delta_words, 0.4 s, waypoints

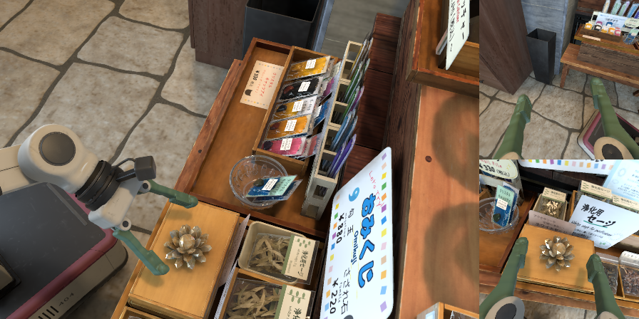R -72 592 259, 73 64 -23, -31 0 -95, 100. L -518 539 936, 87 49 -2, 15 -31 -94, 100. Camera 706, 4 83 56, 100 -5 0

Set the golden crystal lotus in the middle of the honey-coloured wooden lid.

R left 40 up 47 away 12 ccw 1 L right 0
